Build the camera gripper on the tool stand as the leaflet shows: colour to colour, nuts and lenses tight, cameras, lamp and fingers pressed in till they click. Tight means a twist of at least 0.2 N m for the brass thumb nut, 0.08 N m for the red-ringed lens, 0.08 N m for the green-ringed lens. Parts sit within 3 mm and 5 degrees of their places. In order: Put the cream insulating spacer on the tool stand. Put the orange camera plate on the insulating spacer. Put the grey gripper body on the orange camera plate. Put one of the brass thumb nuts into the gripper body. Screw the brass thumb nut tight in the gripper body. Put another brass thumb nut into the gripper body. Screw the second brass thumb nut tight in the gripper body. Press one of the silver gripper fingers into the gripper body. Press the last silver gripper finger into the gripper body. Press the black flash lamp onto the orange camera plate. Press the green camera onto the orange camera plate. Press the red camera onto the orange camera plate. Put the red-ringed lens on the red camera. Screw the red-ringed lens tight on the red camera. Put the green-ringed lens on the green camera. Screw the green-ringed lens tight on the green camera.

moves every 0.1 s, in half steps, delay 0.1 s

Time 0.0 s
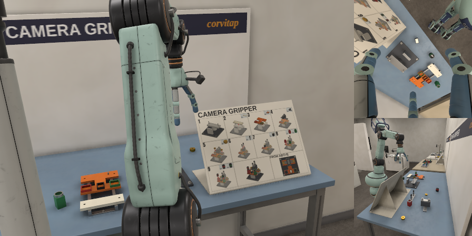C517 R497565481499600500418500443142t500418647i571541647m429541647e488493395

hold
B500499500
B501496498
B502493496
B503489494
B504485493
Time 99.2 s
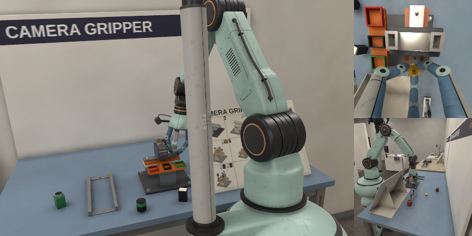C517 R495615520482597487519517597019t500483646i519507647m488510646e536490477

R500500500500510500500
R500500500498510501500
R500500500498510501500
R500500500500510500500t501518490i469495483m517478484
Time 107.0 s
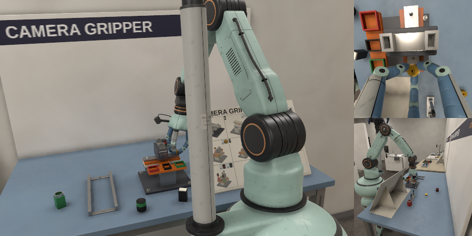C517 R495615521481597488526516595019t500482646i517508647m488511646e536489477

R501500498498510501500t501517491i469494482m517478485
R499500498500510500500t501517491i471492483
R499498498500510500500t501518491i478487485m516478485
R499498496498508501500t501518491i478487486
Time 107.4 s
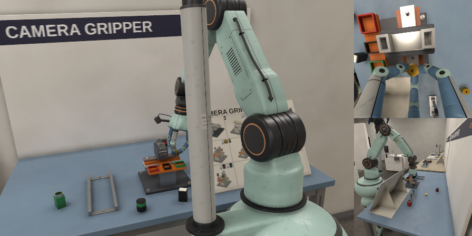C517 R495615521480598490532516593018t500481646i511513645m488511646e536489476

R499500496498510501500t501518491i479486486
R501500496498510501500t501518491m516477485
R499498496500510500500t501518490
R499498496500510500500t501518490i478486485m515477485
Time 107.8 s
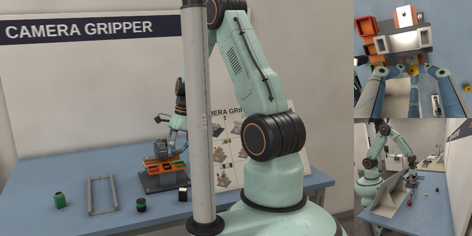C517 R495615521480597490538517591018t500481646i513512646m489510645e536489476

R499500496498510501500t501518490
R499500496498510501500t501519490
R498498494498508501500t501519491m514476486
R498498494498506501500t501519491i477487485
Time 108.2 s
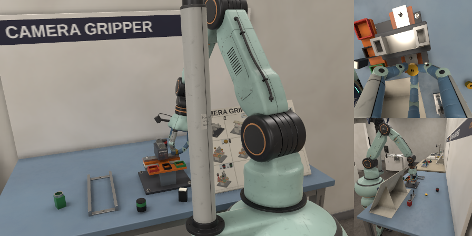C517 R495615521480598492543516589018t500481646i513511646m489510645e537488476

Rt501519490i477486485
Rt501519490m513476486
Rt501519490
Rt501515493i482490489m513484489
R497498495499500502500t500505498i494496497m504494497
R497498495499496502500t500499500i501500500m499501500
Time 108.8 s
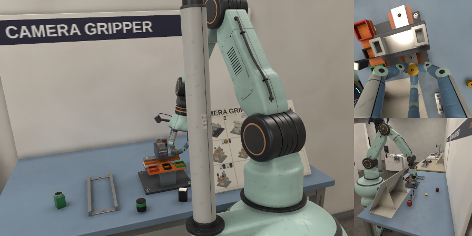C517 R495615521479598492544517588019t500481646i514511646m489510645e537488476

R497498497500492500500t500496500i502501500m497501500
R498498499500488500500t500494500i504501500m495502500
R498498501498482501500t500484500i516506499m481507500
R501498502498476501500t500488500i518507499m479507500
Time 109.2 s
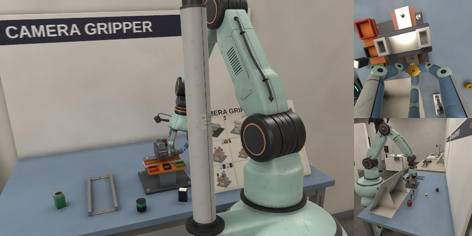C517 R495614520480597490537517591027t500476646i517513647m485513646e536489476

R501498504500474500500i512505500m485505500
R499498504500474500500i504501500m495501500
R501490504503484495500m500499501
R503480503506494492500
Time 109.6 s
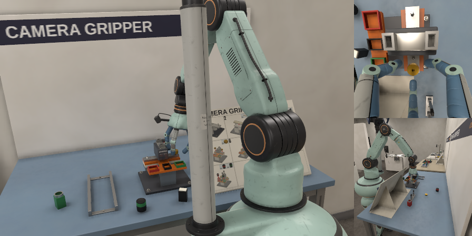C517 R495614521482597487520517597055t500466646i531518646m469518646e536489477

R503474503508500490500
R502474506507502488500
R503480512506502492500
R504488515503506495500
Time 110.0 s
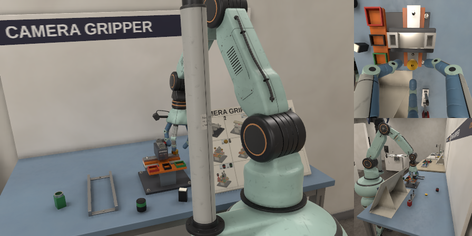C517 R496608522490599492520510597054t500466646i531518646m469518647e536487473

R510492530501516496500
R517496547499524496500
R521504563499530496500
R523510570500534494500
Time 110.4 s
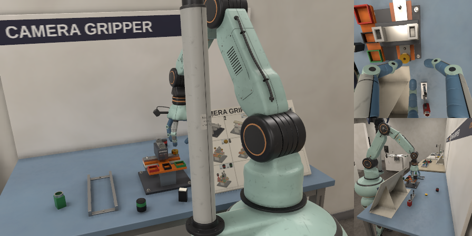C517 R499607530491599493534509594054t500466646i531518646m469518647e536490478

R524520574502536493500
R526530574502538493500
R526536574502538493500
R524536574502538493500
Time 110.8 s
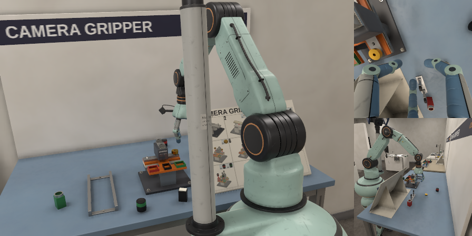C517 R504612547495600495559507581054t500466646i531518646m469518647e536498488

R524534574503538495500
R524534572505536495500
R523534568505534495500
R521534563505532495500
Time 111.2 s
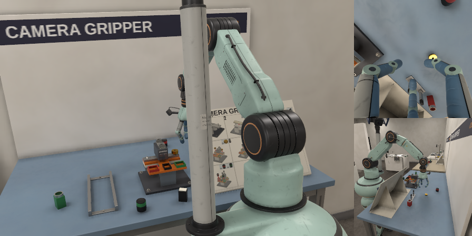C517 R509620563498600497579503561054t500466646i531518646m469518647e536509498

R517530549503526497500
R512526536504518499500
R507520519504510499500
R502516508
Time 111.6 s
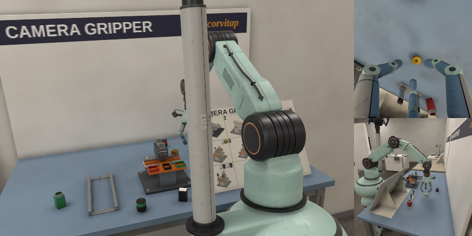C517 R513626573500600499589500546054t500466646i531518646m469518647e536517504

R501508502
hold
R500500500
hold
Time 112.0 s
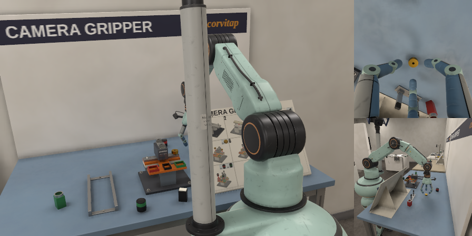C517 R513627573500600500589500546054t500466646i531518646m469518647e536518504

Rt500504501i496498501m505497500
R498508501
R498514501t500504500i496498500
R499524502t500506500i495497500m505497500
R499530504t500506500i495497500m505497500
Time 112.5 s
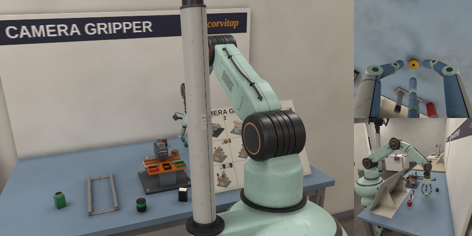C517 R512630573500600500589500546044t500470647i527515647m474515647e536519505

R501530502t500505500i495497500m505497500
R500524500t500506500i495497500m505497500
R500516500t500506500i495497500m505497500
R500510500t500506500i495497500m505497500
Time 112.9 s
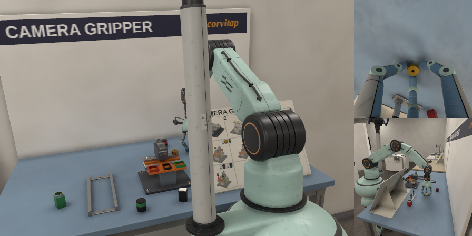C517 R512636574500600500589500546029t500478647i521512647m480511647e535523507

Rt500506500i495497500m505497500
Rt500506500i495497500m505497500
Rt500501500i495497500m501499500
Rt500503498i496498498m505497498
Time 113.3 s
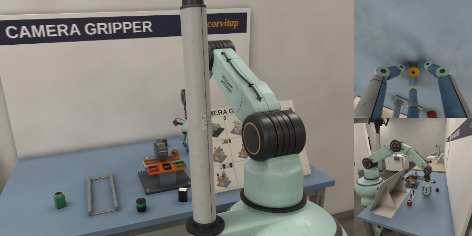C517 R512636574500600500589500546022t500482648i517510648m483510648e535523507

Rt500508496i490494495m511494494
Rt500514493i485492491m517490490
Rt500515493i484491490m518490489
Rm517490490
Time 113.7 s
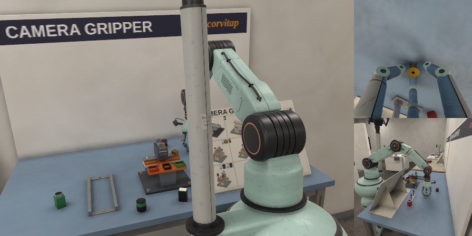C517 R513636574500600500589500546019t500483646i515508646m484509647e535523507

Rt500513494
Ri484492492
hold
hold
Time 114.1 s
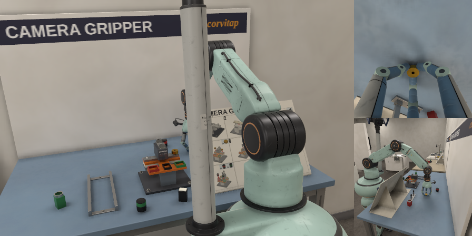C517 R512636574500600500589500546019t500483646i515508646m484509647e535523507

R500498500
R500494500
R500486500
R500480500
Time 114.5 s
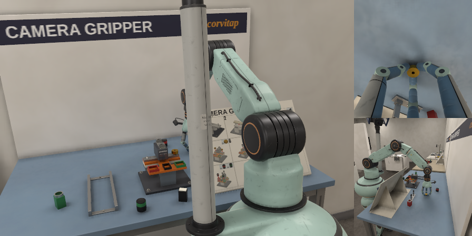C517 R512635574500600500589500546019t500483646i515508646m484509647e535522506

R500474500
R500472500
R500478500
R500488500i484493491m516489490
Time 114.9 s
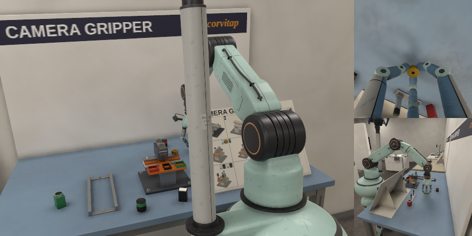C517 R513630574500600500589500546019t500483646i515508646m484509647e536519505

R500494500
hold
hold
R498492499
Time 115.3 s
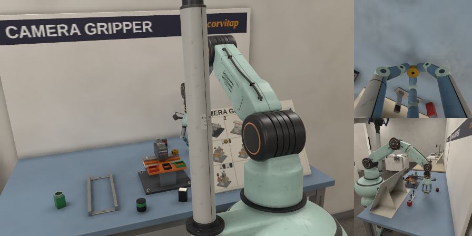C517 R513629573500600500589500546019t500483646i515509646m484509647e536519505

R494486493
R487478481
R477470469
R468460457
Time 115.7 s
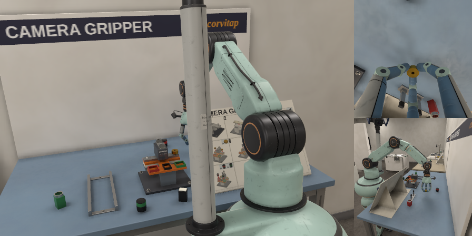C517 R510624570500600500589500546019t500483646i514509646m484509647e535514501

R458454445498502501500
R452448436
R448442429
R445440428498500499500
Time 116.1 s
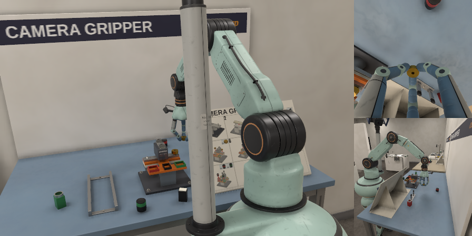C517 R500613556500600500589500545019t500483646i514509646m484509647e532503491

R446440430498502499500i486492492m518490490
R446440430
R445442428
R443448426
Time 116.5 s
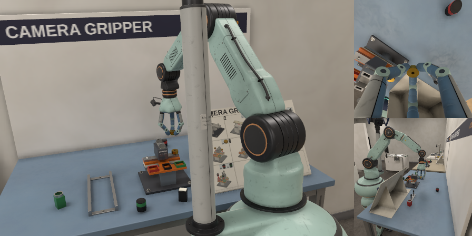C517 R488600540501600500590500544019t500483646i515509646m484509647e530493479

R442456424498502501500
R442474423
R439494419
R440516423496502501500
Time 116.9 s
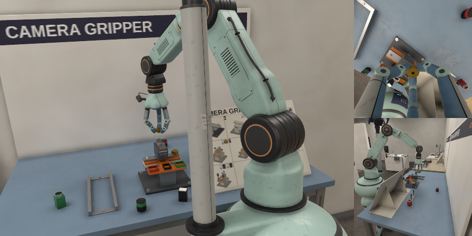C517 R475594523501600499590500544019t500483646i515508646m484509647e527488469

R447534434
R468548457
R483556476
R494554491
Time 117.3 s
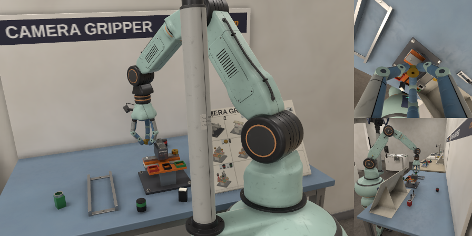C517 R467604512501600498590500543019t500483646i515508646m484509647e521491469

R498542499500500500500
R500528500
R500518500
hold
